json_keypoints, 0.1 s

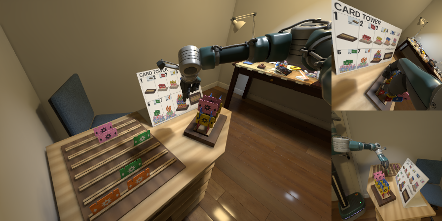R 378 -559 216, 0 -3 -100, 9 -100 3, 17, tips 15 31 125, 24 63 126, 6 63 126, -10 40 66, -21 38 59. Base. Camera 253 30 544, 29 -78 -56, -93 -36 2
{"arm": {"points": [377.7, -554.7, 335.8, 375.9, -540.4, 215.2, 379.2, -577.2, 216.5], "thumb": [14.8, 30.8, 124.7], "index": [23.8, 62.5, 125.7], "middle": [6.4, 62.9, 125.8], "ring": [-9.9, 40.4, 65.9], "little": [-21.4, 38.5, 59.2]}, "base": [0.0, 0.0, 0.000]}

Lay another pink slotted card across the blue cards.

{"arm": {"points": [420.0, -528.0, 319.7, 416.2, -514.0, 199.2, 424.4, -550.1, 200.4], "thumb": [14.8, 31.4, 124.7], "index": [24.3, 62.7, 125.7], "middle": [6.3, 62.8, 125.9], "ring": [-9.9, 40.4, 65.7], "little": [-20.9, 38.8, 58.6]}}
